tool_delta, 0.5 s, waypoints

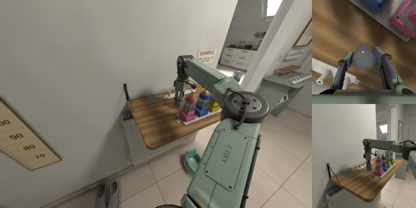R 155 376 574, 0 100 0, -56 0 -83, 53. Base. Camera 406, 0 57 82, 100 0 0

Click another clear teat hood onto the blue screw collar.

R521505446500500500499 B500500500
